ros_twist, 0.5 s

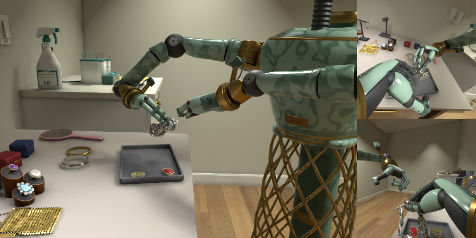R 343 -274 140, -33 75 -57, 70 60 38, 0, tips 13 34 105, 18 44 105, 4 46 105. L 298 -200 164, -51 -69 -51, -85 50 18, 39, tips 13 -4 96, 13 -74 97, 5 -36 63. Camera 865 305 340, -69 -68 -25, -71 70 3

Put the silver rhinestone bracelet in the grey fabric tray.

right_twist: {linear: {x: 0.053, y: -0.063, z: -0.061}, angular: {x: -0.07, y: -0.01, z: -0.56}}
right_gripper: {position: 0.000}
right_thumb: {thumb_x: 0.000, thumb_y: 0.000, thumb_z: 0.000}
right_index: {index_x: 0.000, index_y: 0.000, index_z: 0.000}
right_middle: {middle_x: 0.000, middle_y: 0.000, middle_z: 0.000}
left_twist: {linear: {x: 0.037, y: 0.135, z: 0.050}, angular: {x: 0.01, y: 0.01, z: 0.36}}
left_gripper: {position: 0.039}
left_thumb: {thumb_x: 0.000, thumb_y: 0.000, thumb_z: 0.000}
left_index: {index_x: 0.000, index_y: 0.000, index_z: 0.000}
left_middle: {middle_x: 0.000, middle_y: 0.000, middle_z: 0.000}
